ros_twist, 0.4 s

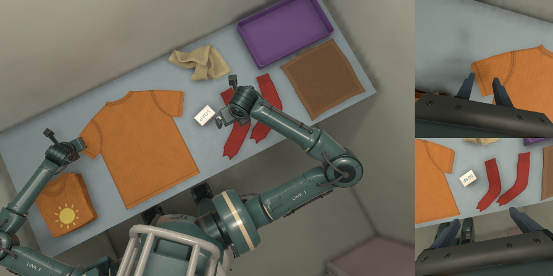R 332 -364 1097, 0 0 -100, 0 -100 0, 110. L 544 206 878, 30 0 -96, 0 -100 0, 40. Base. Camera 199 -188 2061, 12 -6 -99, -45 -89 0

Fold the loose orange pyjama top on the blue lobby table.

right_twist: {linear: {x: 0.000, y: 0.000, z: 0.000}, angular: {x: 0.00, y: 0.00, z: 0.00}}
right_gripper: {position: 0.110}
left_twist: {linear: {x: 0.002, y: 0.003, z: -0.016}, angular: {x: 0.00, y: -0.01, z: 0.00}}
left_gripper: {position: 0.040}
cmd_vel: {linear: {x: 0.000, y: 0.000}, angular: {z: 0.000}}
